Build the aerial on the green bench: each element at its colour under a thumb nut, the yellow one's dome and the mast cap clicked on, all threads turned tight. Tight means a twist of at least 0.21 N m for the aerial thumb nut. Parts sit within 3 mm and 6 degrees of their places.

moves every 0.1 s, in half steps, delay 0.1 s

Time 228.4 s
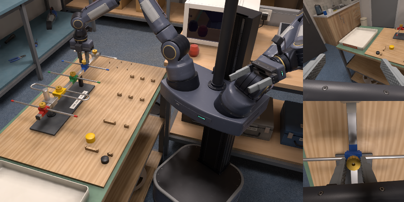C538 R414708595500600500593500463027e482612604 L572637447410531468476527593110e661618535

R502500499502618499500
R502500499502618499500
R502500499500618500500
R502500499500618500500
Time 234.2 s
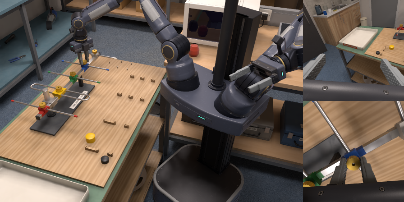C538 R414707595500600500584500554026e483614609 L572637447410531468476527593110e661618535

R502500499500618500500e498492482
R502500499500616500500
R502500499500614500500
R502500499500618500500
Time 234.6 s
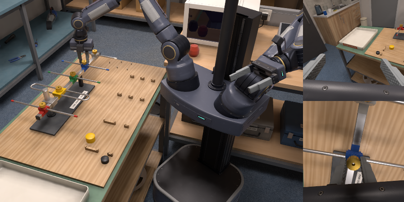C538 R414707595500600500597500474026e482612605 L572637447410531468476527593110e661618535

R502500499500618500500
R502500499500618500500
R502500499500618500500e496494486
R502500499500618500500
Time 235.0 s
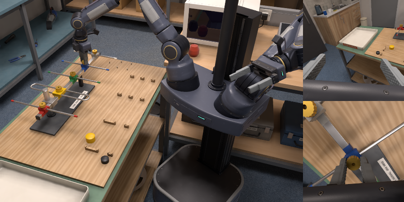C538 R414707595500600500547500411026e482610601 L572637447410531468476527593110e661618535

R502500499500618500500
R502500499500616500500
R500500500500618500500
R500500500500616500500e497498488
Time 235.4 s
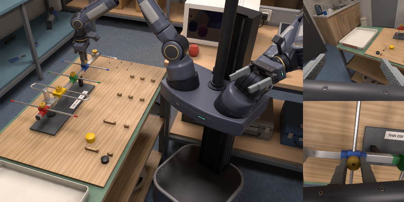C538 R414708595500600500475500403025e481609598 L572637447410531468476527593110e661618535

R500500500500616500500
R500500500500618500500
R500500500500620500500
R500500500500616500500
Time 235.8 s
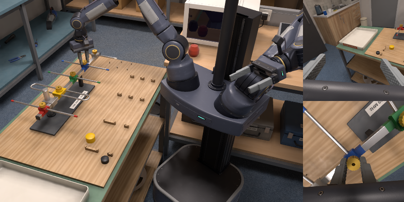C538 R414708594500600500412500453025e481608595 L572637447410531468476527593110e661618535

R502500499500616500500
R502500499500610500500e498498489
R502500499500572500500
R502500499500530500500
